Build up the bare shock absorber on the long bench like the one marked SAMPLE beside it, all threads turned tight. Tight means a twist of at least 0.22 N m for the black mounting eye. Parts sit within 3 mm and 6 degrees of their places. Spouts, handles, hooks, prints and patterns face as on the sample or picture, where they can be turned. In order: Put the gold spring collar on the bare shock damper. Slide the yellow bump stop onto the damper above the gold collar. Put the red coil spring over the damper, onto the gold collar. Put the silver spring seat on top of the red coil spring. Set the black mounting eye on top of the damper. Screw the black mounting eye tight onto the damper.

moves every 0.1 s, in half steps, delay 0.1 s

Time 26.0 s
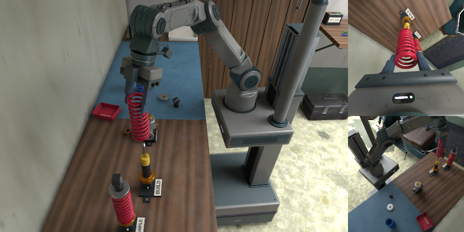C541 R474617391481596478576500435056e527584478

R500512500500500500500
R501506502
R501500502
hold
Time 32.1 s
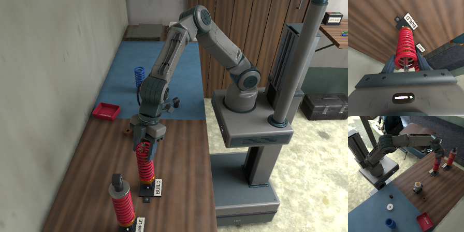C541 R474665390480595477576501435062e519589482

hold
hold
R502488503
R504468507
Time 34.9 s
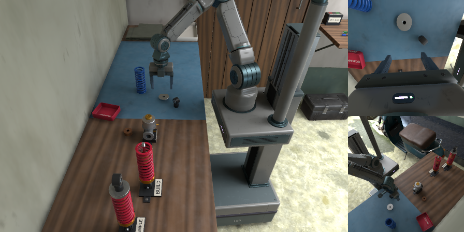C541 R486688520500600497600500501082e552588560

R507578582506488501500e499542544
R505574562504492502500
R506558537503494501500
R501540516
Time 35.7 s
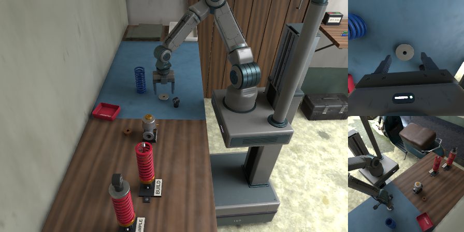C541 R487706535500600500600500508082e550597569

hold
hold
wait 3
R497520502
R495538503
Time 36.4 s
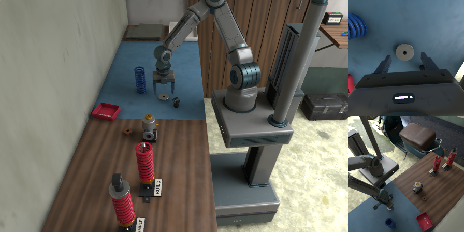C541 R486708535500600500600500508082e549598569

R495538503
R498526501
R502514499
hold
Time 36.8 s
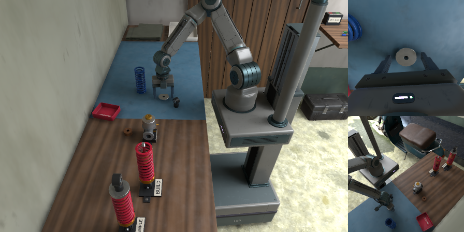C541 R486714535500600500600500508082e545601570

hold
R500498500502500499470
hold
R499500498500500500500
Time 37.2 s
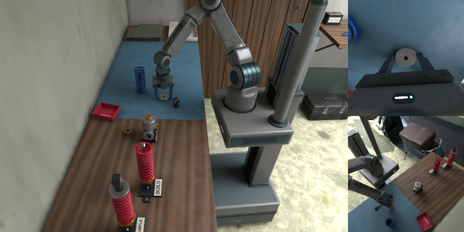C541 R486714535500600501600499508057e545601570

hold
R500500500
R500500500500500500493
R500500500500500500504
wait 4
R499480496e510494501
R498456487e517482493
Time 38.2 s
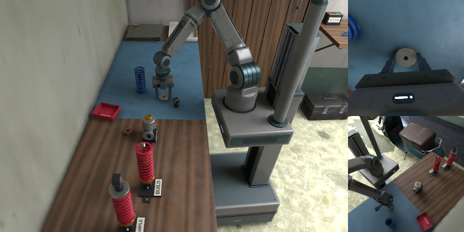C541 R486711535500600500600500508057e546601570

R497432463500496500500e517466479
R493420440500490500500e509460467
R491418419500486500500e499460460
R490420406500484500500e491464458
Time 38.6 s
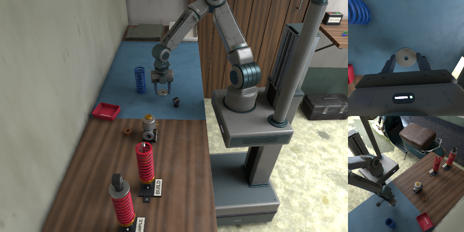C541 R485697523500600501599500515057e548593563

R490426396500484500500e481470455
R490432391499484498500
R490436389497482499500
R490438389498480501500
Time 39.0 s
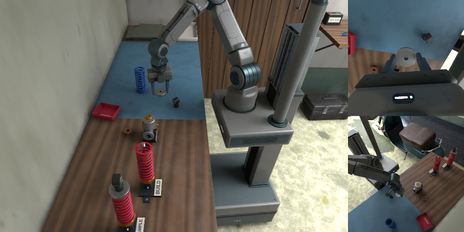C541 R483682500500600500596500527057e543587553

R490442389500478500500
R488446385500478500500e453496448
R487448384500478500500e449500445
R489448384500480500500e449500438
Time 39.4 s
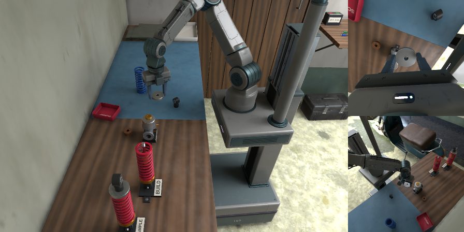C541 R481670476500600501591500542057e533585541

R491450383500478500500
R490454381498478501500
R488456382498478501500
R487456381500480500500
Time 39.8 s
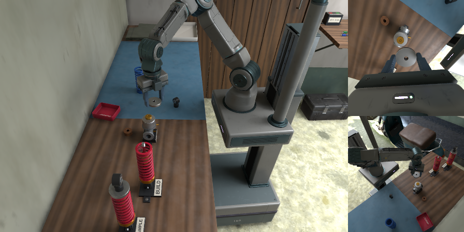C541 R479659451500600500583500556057e523586525

R489456380500480500500e450522411
R491458379498480501500e455526408
R491462379498482501500e462528400
R489464377501482502500e468530389
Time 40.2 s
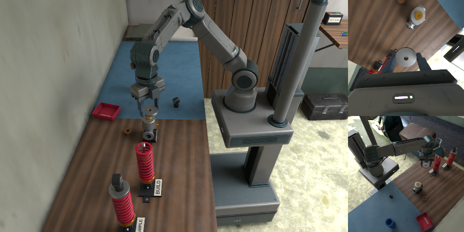C541 R477650425500600500574500567057e514591504

R489466377501482502500e476534381
R491470379498486501500e486538379
R492480392498488501500e495540388
R493490411499490503500
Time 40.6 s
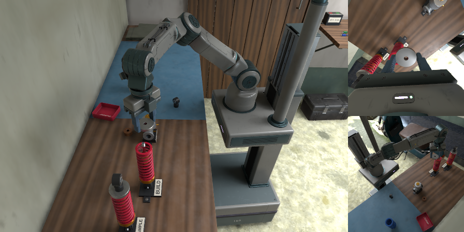C541 R476644400500600501566499575057e510599479

R495504446
R498512475
R498510494
R499504498
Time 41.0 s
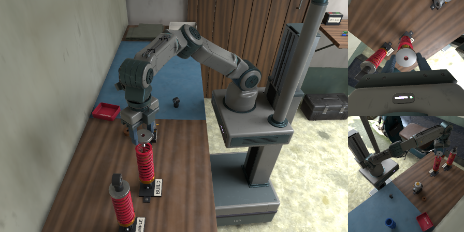C541 R475646392499600500564500576057e511603470

R499502498
hold
R500500500
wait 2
R499512503
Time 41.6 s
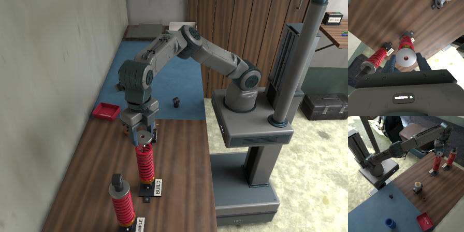C541 R475646392499600500565500576057e510603470

R499522503
R499524503
R499520503
R501522502
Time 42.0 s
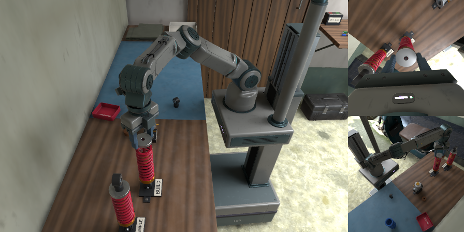C541 R475651392499600500565500576057e509604472

R500526500
R500524500
R500520500
R501516502
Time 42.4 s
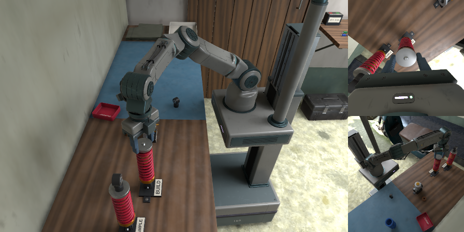C541 R475656392499600500565500576057e508605473

R500516500
hold
R500506500
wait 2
R500506500500500500519
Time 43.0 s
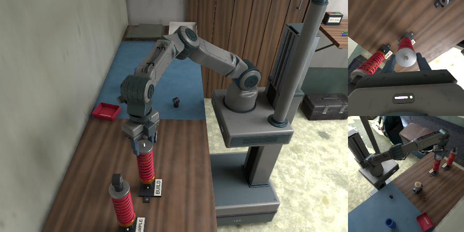C541 R475658392499600500565500576057e508605473

hold
hold
hold
R501488504
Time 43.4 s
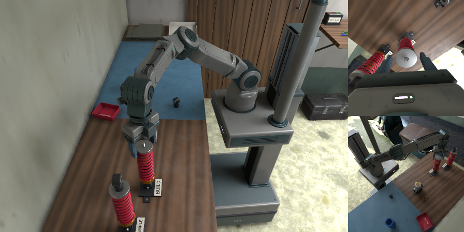C541 R475658392499600500565500576076e508605473

R501470509
R507454532e506478530
R516450564499502498500e508462565
R520462595e514450596
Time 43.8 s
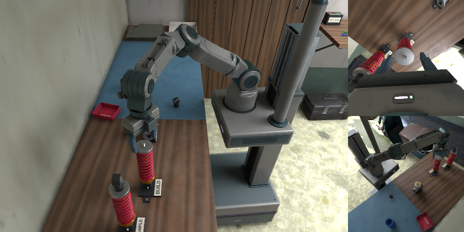C541 R476652396499600500565500576076e509600480

R525478613500502500500e521446614
R528494621500504500500e528452621
R529506625501504497500
R531516624501504497500
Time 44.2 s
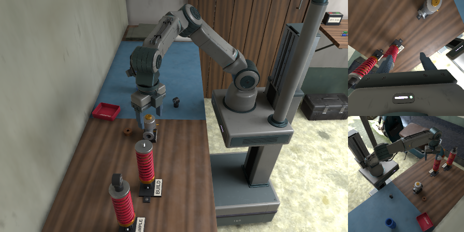C541 R481648420499600500566501575076e515590505

R531522621e549472609
R528526621499504498473e550480606
R528530621e552488602
R529534618501504497500e555494596
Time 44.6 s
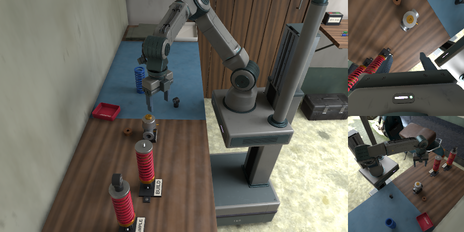C541 R488654450499600500568501573049e526585528

R529536618502504499500e557502592
R528540616502504499500e556508590
R528544616502504499500e556514587
R528548614499504498500
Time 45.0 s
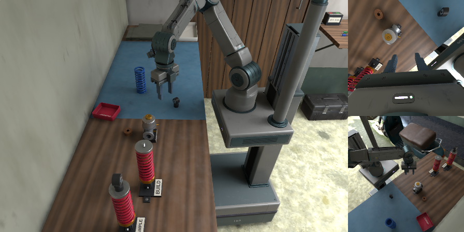C541 R493661472500600500570500571049e538586548

R527550612499504498500
R526554610502504499500
R525560606
R525566601500502500500
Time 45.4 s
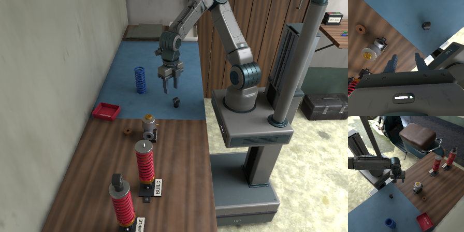C541 R498673496500600500572500569049e551592564

R525572599500504500500e551542562
R521574582
R516572559
R509560535
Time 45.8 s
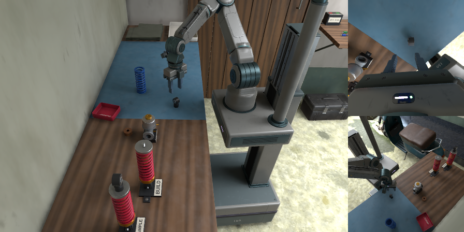C541 R503688515500600500574500568049e559600575

R504540517
R501522504
R500510500
R500504500
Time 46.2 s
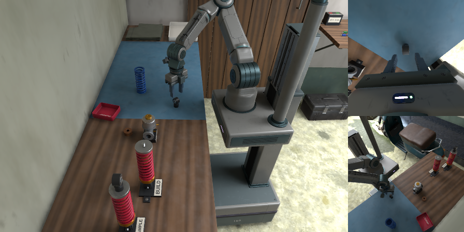C541 R503696518500600500573500568049e558602576

R500502500
hold
hold
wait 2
R498520501500502500500
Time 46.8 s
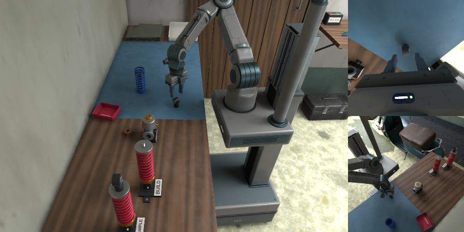C541 R503696518500600500573500568049e558602576

R497540502500504500500
R497552502
R498552501500502500500e470528508
R500542500
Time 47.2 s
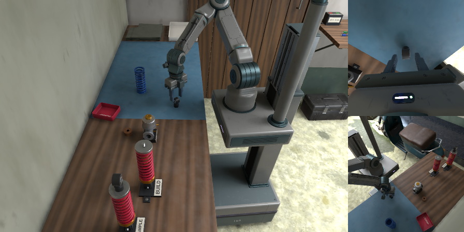C541 R503705518500600500575500566049e552606577

R500526500
R500512500
hold
hold
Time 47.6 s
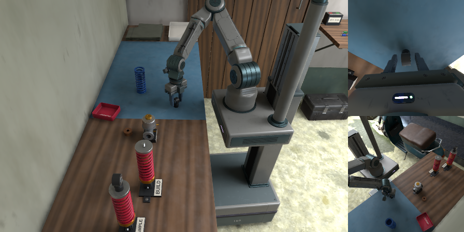C541 R503710518500600500575500566049e550608578

R500498500500500500467
hold
hold
hold
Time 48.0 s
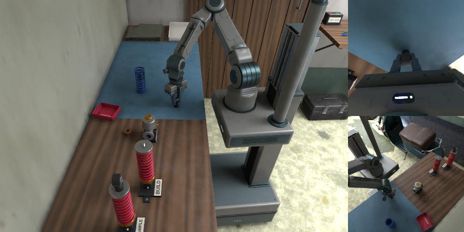C541 R503710518500600500575500566024e550608578

hold
hold
R499478496500500500490
R497454488500496500500
R492432467500488500500
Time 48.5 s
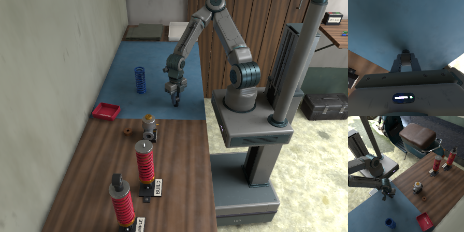C541 R502705517500600500574500567024e552605577

R485418445500478500500e488474475
R479412422500470500500e469478468
R477416409500464500500
R476422400499460498500
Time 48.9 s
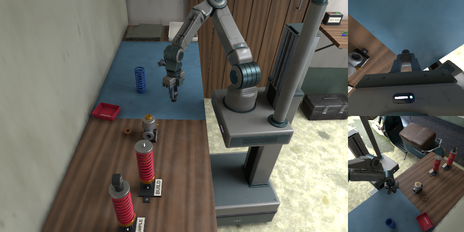C541 R499687502500600501559500581024e546600570

R476428396499458498500
R475432394498456501500
R475436391498452501500
R474438390500450500500
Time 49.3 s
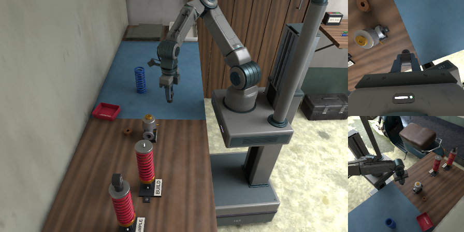C541 R494672480500600500529500596024e532597556

R473442388500450500500e423504422
R473444388500450500500
R473446388498450501500
R473448385498450501500
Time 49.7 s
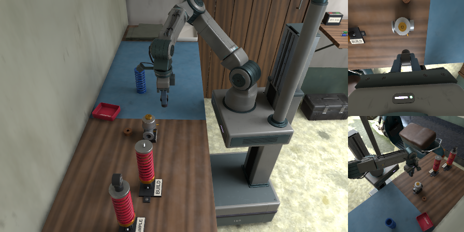C541 R489660456500600501492499600024e517598538

R475450384498450501500
R472452384500450500500e448518390
R472454384500452500500e456520385
R474456383498456501500e467520380
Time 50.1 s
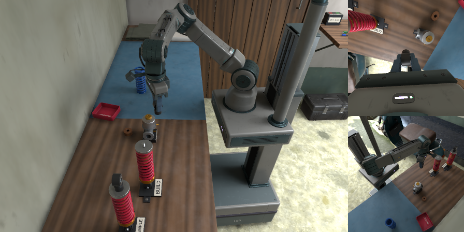C541 R483650431500600501457500590024e506601514

R474458383498458501500
R473460381499460503500
R473464381499464503500
R476474393498472501500
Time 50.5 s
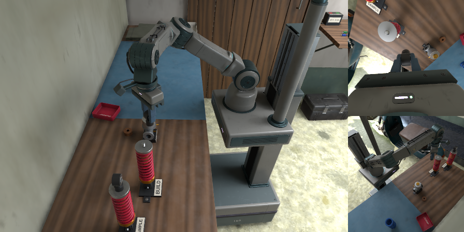C541 R477641402500600501430500572024e504605485

R481486414498480501500
R486502447499490503500
R493510476
R496510493
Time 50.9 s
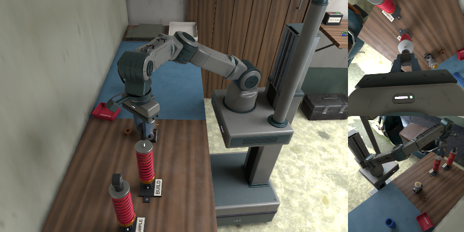C541 R475641392499600501426499567024e507609469

hold
R500502500
R500500500
hold
hold
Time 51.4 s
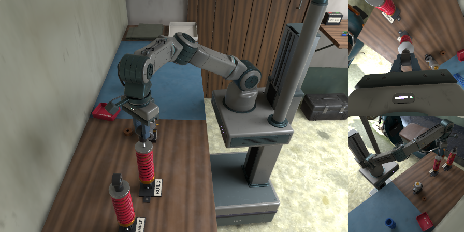C541 R475642392499600500426499567024e507609469

hold
R499512503e492510506
R499522503
R498524504
R499518503
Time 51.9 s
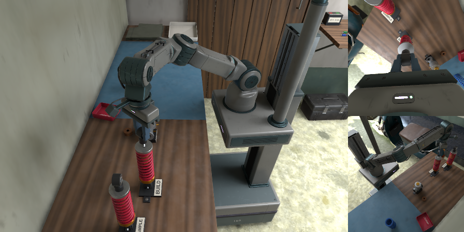C541 R475645392499600500426499567024e505611471

R501520502
R500520500
R500512500
hold
